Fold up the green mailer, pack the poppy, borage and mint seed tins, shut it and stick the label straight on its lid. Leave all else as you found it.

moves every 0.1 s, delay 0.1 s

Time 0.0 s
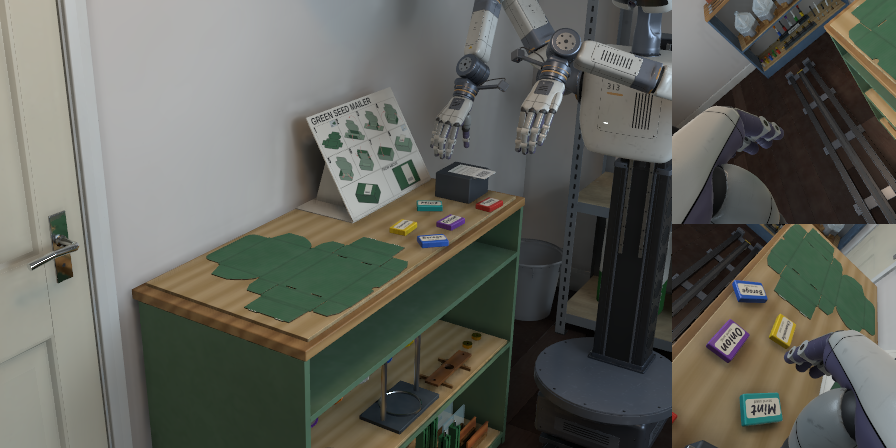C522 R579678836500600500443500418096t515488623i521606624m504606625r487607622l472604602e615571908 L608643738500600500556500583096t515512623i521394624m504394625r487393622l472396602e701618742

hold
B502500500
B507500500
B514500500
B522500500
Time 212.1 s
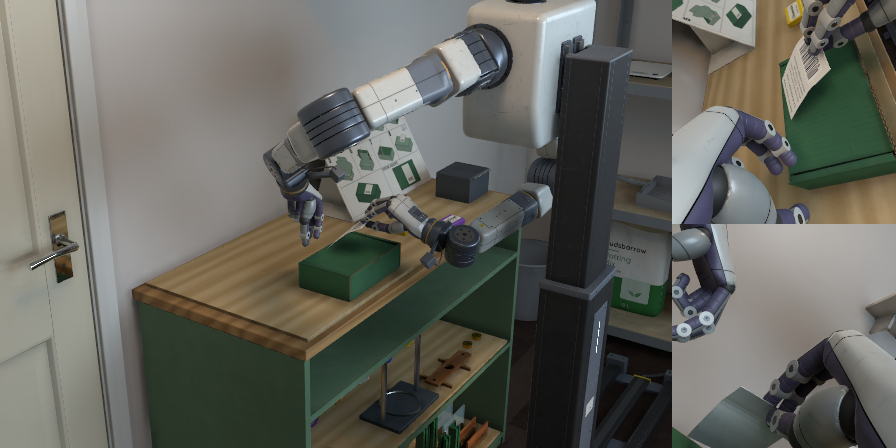C522 R517685719422538550462408512000t515540624i524551625m506551626r490543556l478542550e625668746 L484683696499600494473494404033t515477624i523429625m506429625r490460566l479461559e498596608

hold
hold
R500504499495503504500e488500500 L509505515
R501508499490507507500e478500499 L519509530
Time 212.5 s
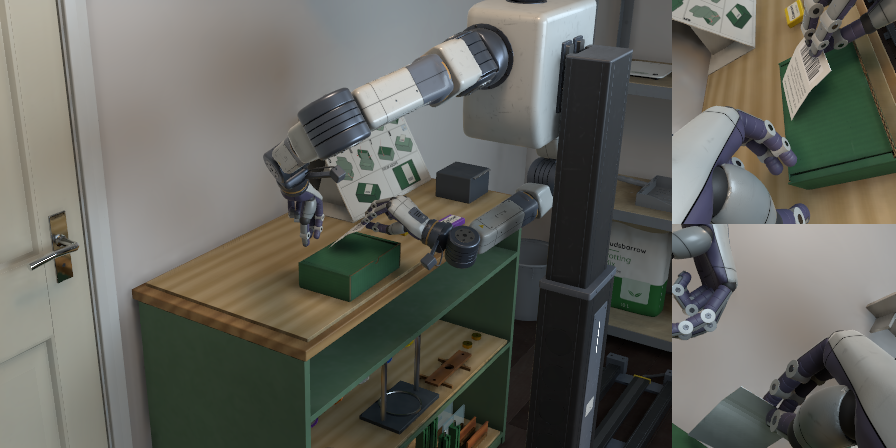C522 R517685719423539550462408512000t515540624i524551625m506551626r490543556l478542550e623668746 L484684696499600494474494404034t515477624i523429625m506429625r490460566l479461559e498597609

R502512498491506506500e477500500 L525512539
R505514497e485500503 L523512538500499501500
R507517496498500498500e491500504 L523514537
R508518496497500495500e493500504 L524516534
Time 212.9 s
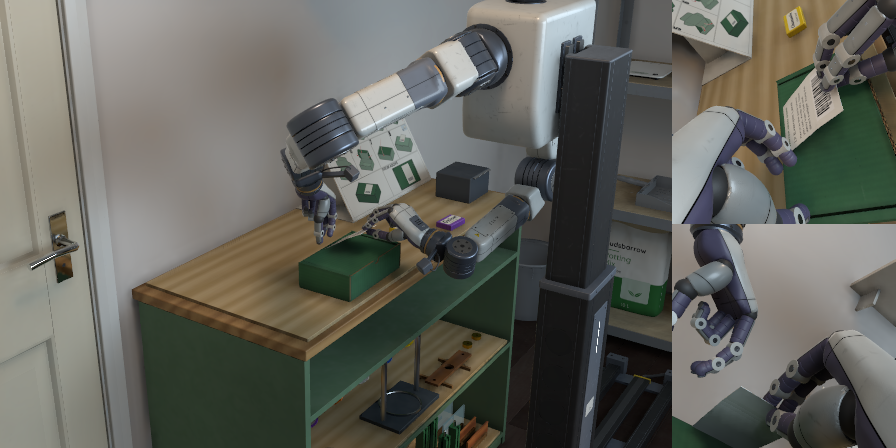C522 R518689718423538551470408523000t515540624i524551625m506551626r490543556l478542550e617668746 L492688709499600494474494404034t515477624i523429625m506429625r490460566l479461559e493604616

R506519497496500494500e493500503 L522521529
R503518498497500495500e495500501 L517523523
R501514499498500496500 L509521513
R500510499498500497500 L503517505
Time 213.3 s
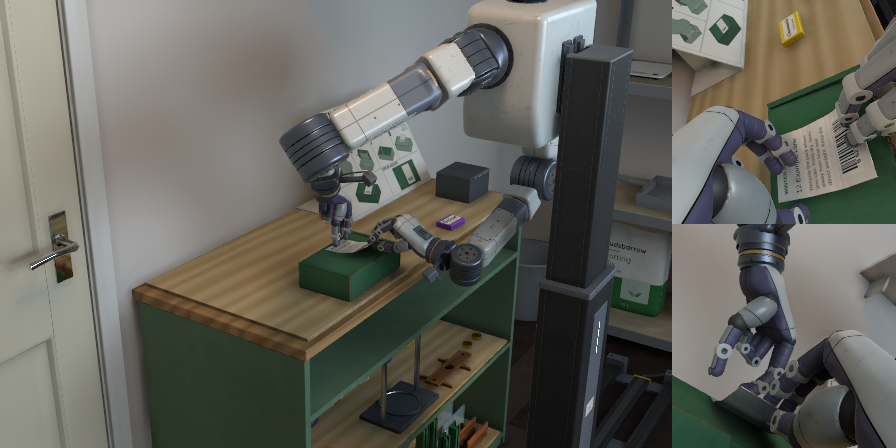C522 R521697717426545549464411527000t515540624i524551625m506551626r490543556l478542550e614668747 L501696721498600494474494404034t515477624i523429625m506429625r490460566l479461559e489613626

L500514500
L500512499
L500511498m500499501
Li501497501
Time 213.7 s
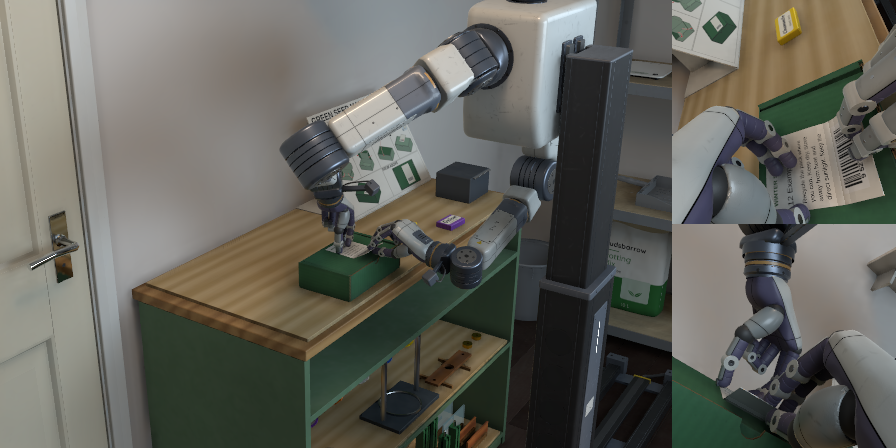C522 R521699717427548549462412528000t515540624i524551625m506551626r490543556l478542550e614668747 L502700723498600496474495403031t515477624i523432624m506431624r490460566l479461559e489617629

Rt500507497i498495498 Li501495502m501496502
Li501494502
Li501493502m501495503
R499499500t500504499i499498499m500498498 Li501492502m500494503
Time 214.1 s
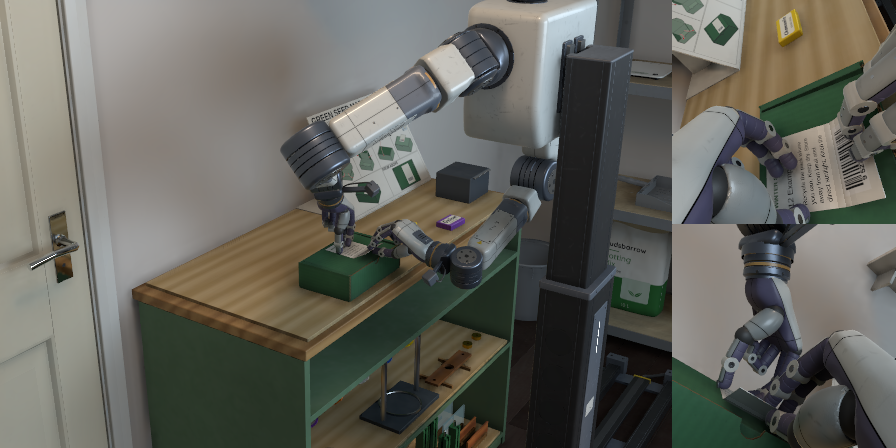C522 R521699717427548549462412529000t515539624i524550625m506551626r490543556l478542550e614668747 L502700723498600497474496403030t515477624i523433624m506432624r490460566l479461559e490617628

R498495501t500501500i501500500m500501500
R497492502499500498500t500498500i501503500m500503500 Li502491502m500493503
R496491503498500496500t500496500i501505500m500505500e501501508
R497492502496500493500t500490500i500511500m500513500r500499502l500499501e500501511 Li502490503m501492504
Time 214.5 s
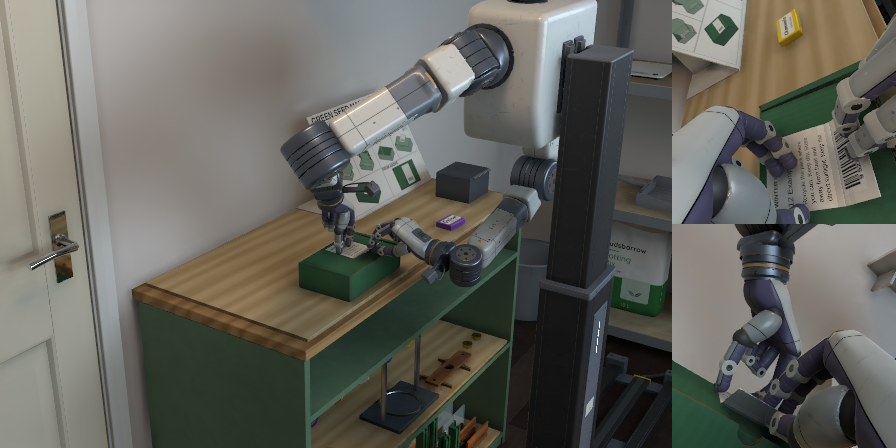C522 R520697717428549548460413529001t515536625i524552625m506553626r490543556l478542550e615668748 L502700723498600497474496403031t515478624i523432624m506431624r490460566l479461559e490617628

R498495502494500490500t500486500i500513501m500514500r500496504l501498505e502502510 Li502489503
R499498500492500488500t500487499i499512501r500499505l500499504e504502507 Lm500491504
R500500499491500488500t500491498r500499503l501498504e502501507 Li502488502m500491503
R503500497492500489500r500501505l501499504e501500506
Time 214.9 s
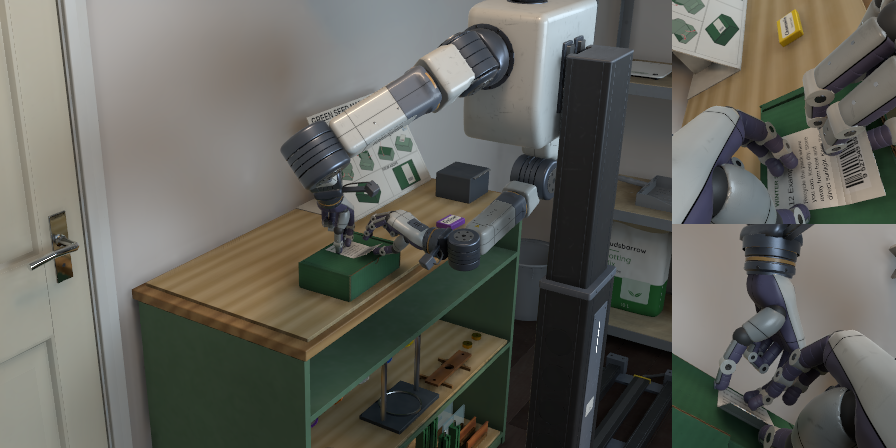C522 R520696718434561545451420535027t515523625i524564626m506566626r490540559l478540554e615669751 L502700723498600497474496403031t515478624i524432625m507431625r490460566l479461559e490616628

R507499495494499490500l501499504 Li502487502m500491503
R514497490496499493500t499498500l500501503 Li502487501m500490503
R523494485r500500502l500500502 Li502486501
R519495487499501499500t500503501 Li502486501m500490503
